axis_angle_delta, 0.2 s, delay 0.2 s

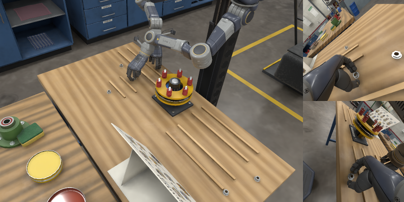R 350 -67 15, 0 0 -100, 55 84 0, 28, tips 15 25 125, 23 69 125, 7 68 126, -10 40 66, -22 39 60. L 525 -50 15, 0 0 -100, -99 -11 0, 29, tips 15 -24 125, 23 -68 125, 7 -68 126, -10 -40 66, -21 -39 60. Base. Camera 1129 872 896, -45 -56 -70, -80 59 4

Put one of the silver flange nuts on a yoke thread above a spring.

right position: 0.0 0.0 0.0; gripper: 0.7; thumb: 0.1 1.4 -0.2; index: 0.0 -0.8 -0.1; middle: 0.0 -0.9 -0.1; ring: 0.0 0.0 -0.3; little: 0.1 0.0 -0.3
left position: 0.0 0.0 -0.1; gripper: 1.1; thumb: 0.0 -0.9 0.0; index: 0.0 1.0 0.0; middle: 0.0 0.9 0.0; ring: 0.0 0.0 0.0; little: 0.0 0.0 0.0
base: 0.0 0.0 0.0
